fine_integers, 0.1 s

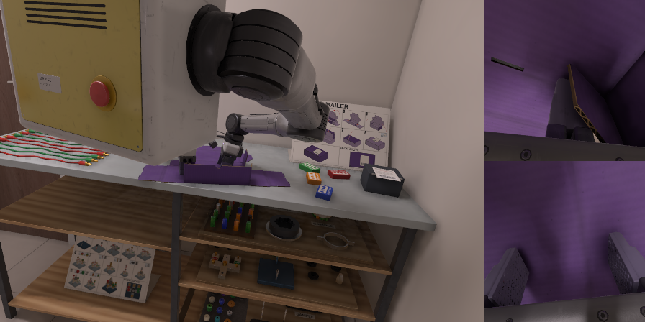R 527 51 19, -13 21 -97, 86 51 0, 86. L 394 132 25, 0 0 -100, -72 -69 0, 0. Base. Camera -369 -392 415, 87 36 -34, 41 -90 10
52699,5113,1899,-14376,-25372,-1822,8577,39431,13188,2463,28895,-12303,-54,0,0,0,0

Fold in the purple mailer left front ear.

52566,5042,1003,-14329,-25345,-1843,8583,40006,10820,2466,29768,-9999,-51,0,-5,16,0
